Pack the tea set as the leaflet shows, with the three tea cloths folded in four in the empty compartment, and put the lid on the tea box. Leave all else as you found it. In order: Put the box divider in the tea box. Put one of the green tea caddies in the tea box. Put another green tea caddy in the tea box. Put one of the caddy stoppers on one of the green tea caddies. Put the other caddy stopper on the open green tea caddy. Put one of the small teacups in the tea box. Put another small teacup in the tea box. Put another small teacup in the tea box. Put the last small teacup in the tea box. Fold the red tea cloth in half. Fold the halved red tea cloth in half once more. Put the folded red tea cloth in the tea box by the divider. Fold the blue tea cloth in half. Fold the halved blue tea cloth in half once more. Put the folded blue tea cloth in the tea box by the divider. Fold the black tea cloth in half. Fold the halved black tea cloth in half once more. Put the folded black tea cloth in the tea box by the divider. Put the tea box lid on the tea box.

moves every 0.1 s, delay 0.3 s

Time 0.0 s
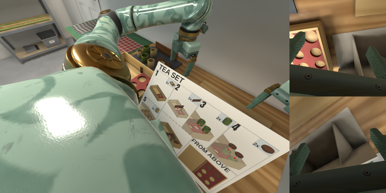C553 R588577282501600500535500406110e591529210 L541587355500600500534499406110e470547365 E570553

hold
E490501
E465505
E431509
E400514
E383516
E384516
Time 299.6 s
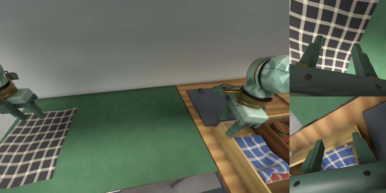C546 R571595304500600498515502599051e635544270 L394599313500600500599500516052e370543245 E490546

hold
hold
hold
hold
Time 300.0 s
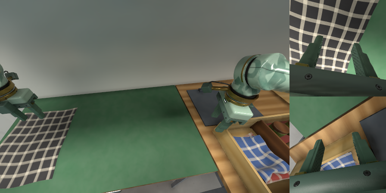C546 R568595306500600499518501598051e632544274 L394599313500600500599500516052e370543245 E490546

L501500500 B500501500
L502500500 B500502500
L503499500 B500503500
L504499500 B500503500
L505499500 B500504500
R500500500 L505500500 B500505500
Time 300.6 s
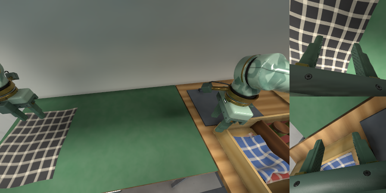C546 R568595306500600499518501598051e632544274 L395599313500600500599500516052e370543245 E490546

L506500501 B500507500
L507500501 B500508500
L508499501 B500508499
L508499501500499500500 B500508499
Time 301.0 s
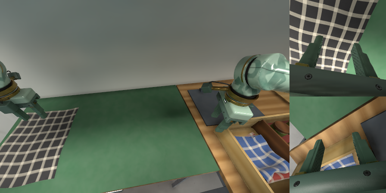C546 R568595306500600499518501598051e632544274 L397599313500600500599500516052e370543246 E490546

L509499501 B500509500
L510500501 B500511500
L510500501 B500511500
L511500501 B500512500
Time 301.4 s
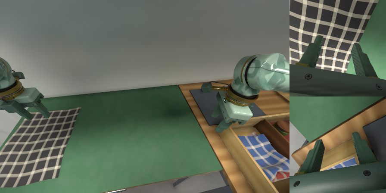C546 R568595306500600499518501598051e632544274 L400599314500600500599500517052e371542248 E490546

L513499502 B500512500
L513499502 B500513499
L513500502 B500514499
L514500502 B500515500
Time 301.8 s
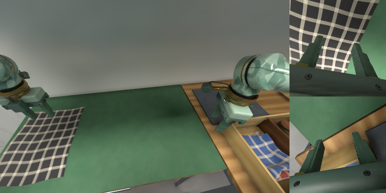C546 R568595306500600499518501598051e632544274 L405599315500600500599500517052e372542250 E490546

L514499502 B500515500
L515499502 B500515500
L515499502 B500516499
L516500502 B500516499
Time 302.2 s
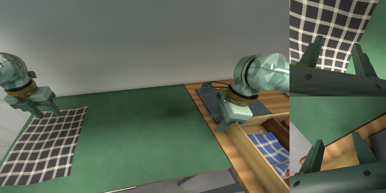C546 R568595306500600499518501598051e632544274 L410599316500600499599500517052e374542254 E490546

L516500502 B501517499
L516500502 B501517500
L516499502 B500517500
L516499502 B500517500
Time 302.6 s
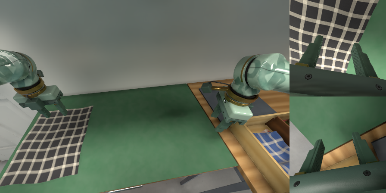C546 R568595306500600499518501598051e631544274 L417599317500600499599500517052e376542258 E490546

L518499502 B500518499
L517500503 B500518499
L517500503 B500518500
L517499502 B500518500
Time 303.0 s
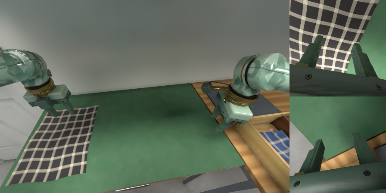C546 R568595306500600499518501598051e631544274 L424599318500600499599500517052e378541262 E490546

L517499502 B500518499
L517500502 B500518499
L517500503 B500518500
L517499503 B500517500
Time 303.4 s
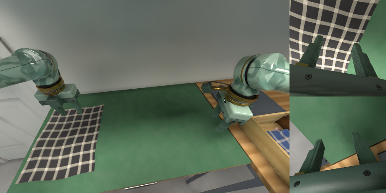C546 R568595306500600499518501598051e631544274 L431599319500600499599500517052e382540266 E490546

L517499502501499500500 B500517499
L516499502 B500517499
L516499502 B500517500
L515500502 B500517500
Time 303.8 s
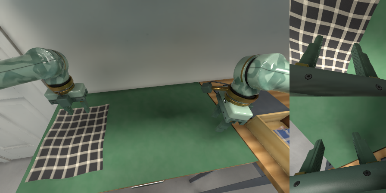C546 R568595306500600499518501598051e632544274 L438599320500600499599500517052e386540271 E490546

L516500502 B500516500
L515500502 B500515499
L515499502 B500515499
L514499502 B500515499
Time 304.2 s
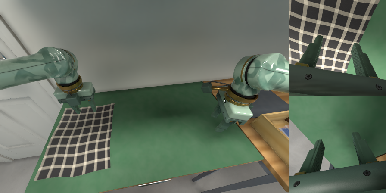C546 R568595306500600499518501598051e632544274 L445599321500600500598500518052e390539275 E490546

L513500502 B500514500
L513500502 B500514500
L513499501 B500513500
L512499501 B500512500
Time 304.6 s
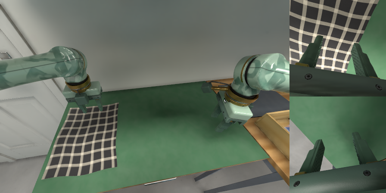C546 R568595306500600499518501598051e632544274 L451599322500600500598500518052e394539278 E490546

L511500501 B501512500
L510500502 B501511499
L509500502 B500510499
L509499501 B500509500
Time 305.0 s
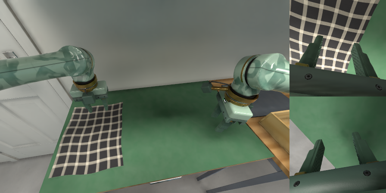C546 R568595306500600499518501598051e632544274 L456599323500600500598500518052e398539281 E490546

L509498500 B500509500
L507499501 B500508500
L506500501 B500507500
L506499500 B500506500
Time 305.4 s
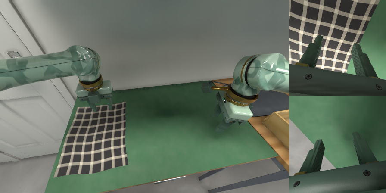C546 R568595306500600499518501598051e632544274 L460599324500600500598500517052e401538283 E490546

L505499500 B500505500
L504500500 B500504500
L503500500 B500503500
L502500500 B500502500
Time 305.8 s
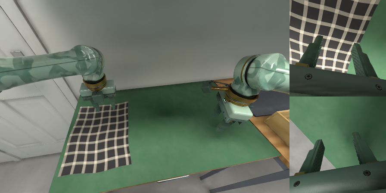C546 R568595306500600499518501598051e632544274 L463599324500600500598500517052e403538284 E490546

L502499500
B500501500
hold
hold
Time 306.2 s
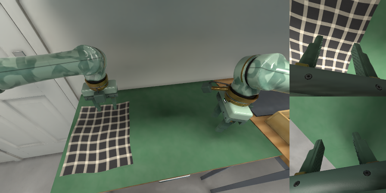C546 R568595306500600499518501598051e632544274 L464599325500600500598500518052e404538284 E490546

hold
hold
R495500498500502500500 L499500500
R488501497500504500500 L498501501
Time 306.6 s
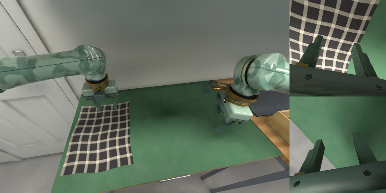C546 R568595306500600499518501598051e632544274 L464599325500600500598500518052e404538285 E490546

R477502495500507500500 L497503502
R467503494500511500500 L496504504
R458504492500514500500 L494504505
R452505490500515500500 L493505505
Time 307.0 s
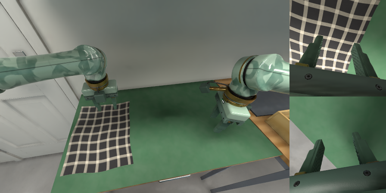C546 R564596305500600499522501598051e630545279 L464599325500600500598500517052e404539284 E490546

R450506489500516500500 L493506505
R450506489500516500500 L493505506
R450505489500516501500 L493505506
R450505489500517501500 L493505506
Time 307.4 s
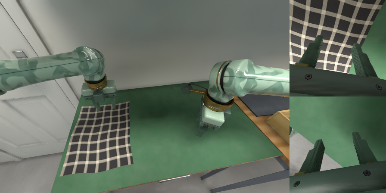C546 R546598302500600500541500591051e616546296 L461602327500600500598500517052e403541284 E490546

R450505490500517501500 L494506506
R450505490500516501500 L494505506
R450505490500516501500 L493505505
R450505489500517501500 L493505505
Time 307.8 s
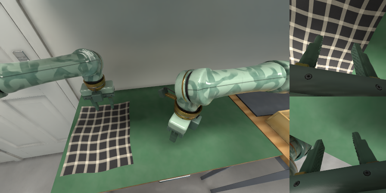C546 R526600298500600500562500579051e594544310 L458604330500600500598500517052e403542284 E490546

R450505489500517500500e444500509 L493506506
R450505490500516501500 L494506506
R451507490500516501500 L494506506
R452508490500516501500 L494506507
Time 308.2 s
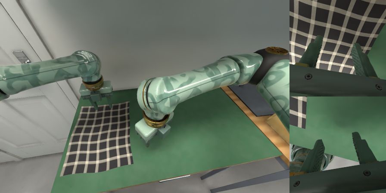C546 R505603293501600500579499562051e570543317 L456607333500600500598500517052e403544284 E490546

R453510491500515501500 L493508508
R455513492500513501500e456510492 L493509509
R456515492500512501500e458514489 L494510511
R458516492500511501500 L494511511
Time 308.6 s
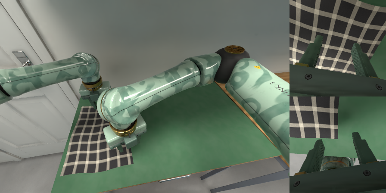C546 R485606289501600500591499542051e548543316 L453610336500600500598500517052e403547284 E490546

R462515492500510501500 L495510510
R468514493500509501500 L495508508
R476509496500507501500 L496506506
R485505498500504501500 L498504504500500500500
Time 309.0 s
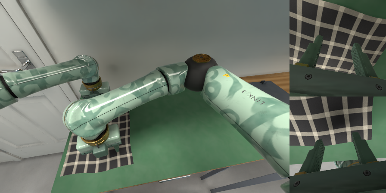C546 R467613286501600500597499526051e531548310 L450614340500600500598500517052e405550285 E490546

R493502499
R498501500
hold
hold
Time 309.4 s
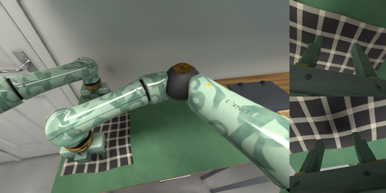C546 R458617284501600500598499518051e525550307 L449617343500600500598500517052e406552285 E490546

R501501500 L500501500
R500504500 L500504500
R500508500 L500509500
R500511500 L499513499
R500513500500501500500 L499514499
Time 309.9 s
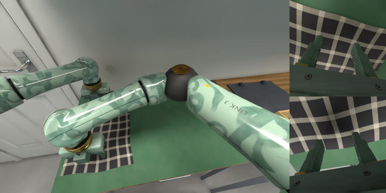C546 R458617284500600500598500518051e525550307 L449617343500600500598500517052e406552285 E490546

R500512499 L499513499
R500509499 L500511499
R500507499 L500508500
R500506500 L500505500
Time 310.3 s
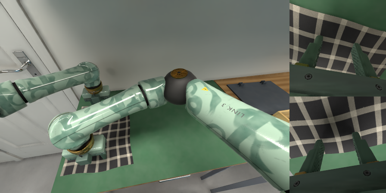C546 R457622284500600500599500517051e524554306 L448622343500600500598500517052e407555285 E490546

R500504500 L500503500
R500502500 L500502499
R500501499
hold
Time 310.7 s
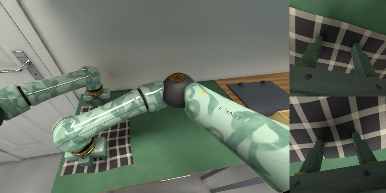C546 R457625284500600500599500517051e524555306 L448626343500600500598500517052e407557285 E490546

hold
R501501500500500501494 L500501499500500500493
hold
R500501499
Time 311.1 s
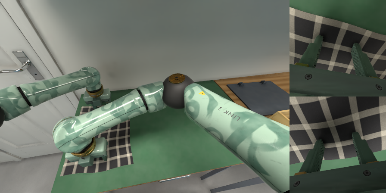C546 R457626284500600500599500517051e524556306 L448626343500600500598500517052e407557285 E490546

hold
R500501499499500500494 L500501500500500500494
hold
hold
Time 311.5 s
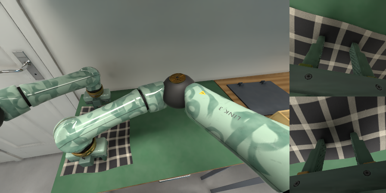C546 R457626284500600500599500517045e524556306 L448626343500600500598500518046e407557285 E490546

hold
R499501499500500500494 L500501499500500500494
hold
hold
hold
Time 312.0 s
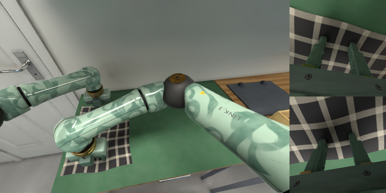C546 R458626284500600500599500517034e524556306 L448626343500600500598500518034e407557285 E490546

R499501500500500501494 L500501500500500500493
hold
hold
hold
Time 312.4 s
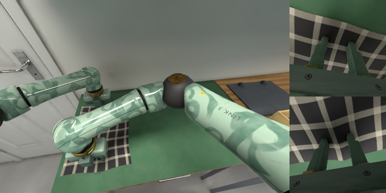C546 R457626284500600500599499517028e524555306 L448626343500600501598499518027e407557285 E490546

R500501500499500501494 L499501499500500500495
hold
R499501499500500500500
hold
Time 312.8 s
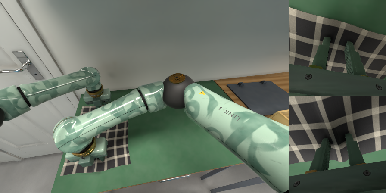C546 R457626284500600500599500517023e524556306 L448626343501600501598499518023e407557285 E490546

R500501500500500500495 L500501500499500501495
hold
L500501500500500500500
hold
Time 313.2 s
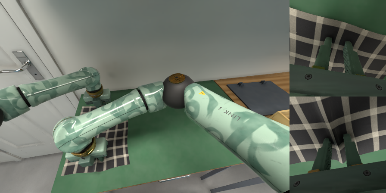C546 R457626284500600500599500517018e524556306 L448626343500600500598500518018e407557285 E490546

R499501499500500501495 L500501499500500500495
hold
hold
hold
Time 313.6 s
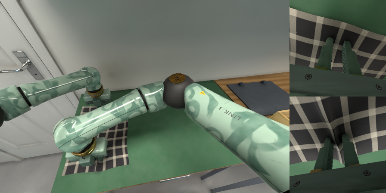C546 R457626284500600500599500517013e524556306 L448626343500600500598500518013e407557285 E490546

R500501500500500500493 L500501500500500500494
R500501500500500500493 L500501500500500500494
R500501500500500500495 L499501499500500500495
hold
hold
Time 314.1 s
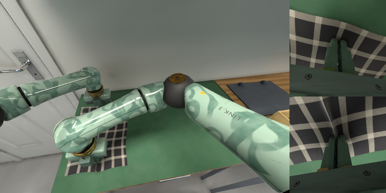C546 R457626284500600500599500517003e524556306 L448626343500600500598500518004e407557285 E490546

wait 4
L500500500
L500498499
L500496499500500500510
L500495499500500500507
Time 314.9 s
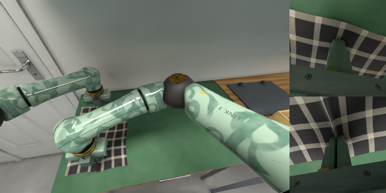C546 R457626284500600500599500517002e524556306 L448626343500600501598500518000e407557285 E490546

L500494499500500500513
L500495498
L500496498500500500521
L500498498
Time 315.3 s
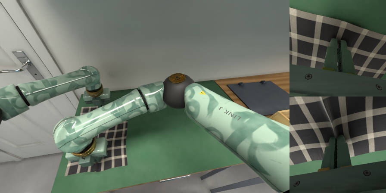C546 R457626284500600500599500517002e524556306 L448624343500600500598500517015e407556285 E490546

L500499498500500500515
L500500498
L500500498500500500507
L500501498
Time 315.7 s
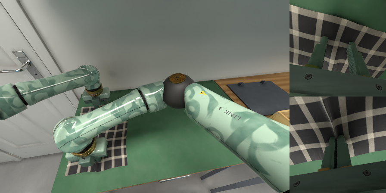C546 R457626284500600500599500517002e524556306 L448623342500600500598500518051e406556284 E490546

L500503498
L501504498
L501504499
L500504499
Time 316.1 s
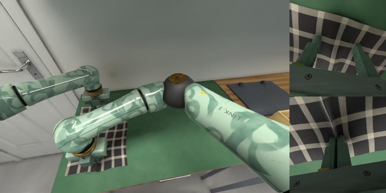C546 R457626284500600500599500517002e524556306 L448624341500600500598500518058e405556284 E490546

L500504499
hold
L500501500
hold
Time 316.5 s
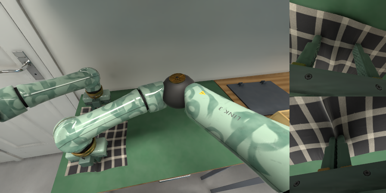C546 R457626284500600500599500517002e524556306 L449626341500600500598500518058e406557284 E490546

hold
L500501499500500500495
hold
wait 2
L500501500500500500495
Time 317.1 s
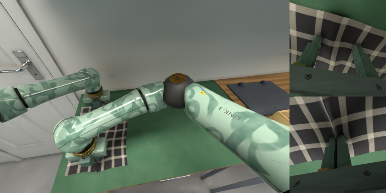C546 R457626284500600500599500517002e524556306 L449626341500600501598499518053e405557284 E490546

hold
L500501500500500500494
hold
L500501499500500500495
hold
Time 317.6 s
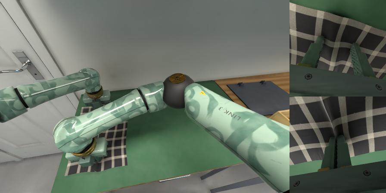C546 R457626284500600500599500517002e524556306 L449626341501600501598499518043e405557284 E490546

hold
L500501500500500500495
hold
hold
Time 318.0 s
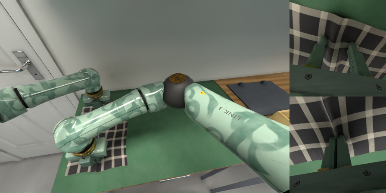C546 R457626284500600500599500517002e524556306 L449626341501600501598499518038e405557284 E490546

hold
L500501499499500501500
L500501499499500502494
hold
L499501500
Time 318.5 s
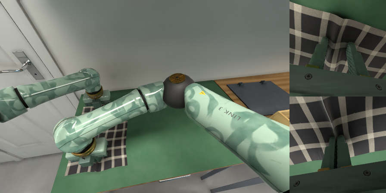C546 R457626284500600500599500517002e524556306 L449626341500600500598500518033e406557284 E490546

L499501500500500500495
hold
hold
L499501500500500501495
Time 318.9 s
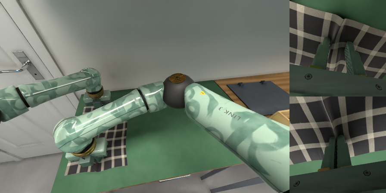C546 R457626284500600500599500517002e524556306 L449626341499600500598501518023e406557284 E490546

hold
hold
L499501500500500500494
hold
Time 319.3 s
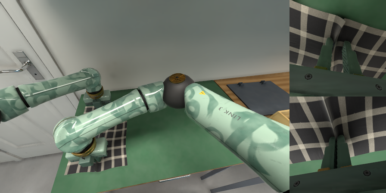C546 R457626284500600500599500517002e524556306 L449626341499600500598501517018e406557284 E490546

hold
L499501499500500501494
L499501499500500501494
L501501500500500500495
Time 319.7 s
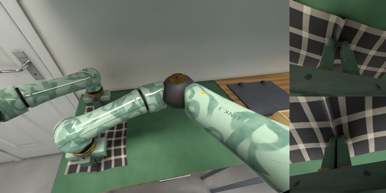C546 R457626284500600500599500517002e524556306 L449626341499600500598501517013e406557284 E490546

hold
hold
hold
hold
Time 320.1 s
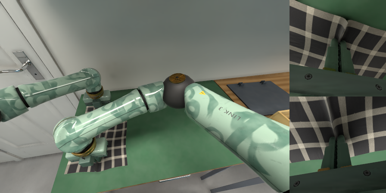C546 R457626284500600500599500517002e524556306 L448626341499600500598501517002e406557284 E490546

hold
L499501500500500500512
L498501499500500500520
L498501499
L498501499500500500508
L497501499
L498501499500500500508
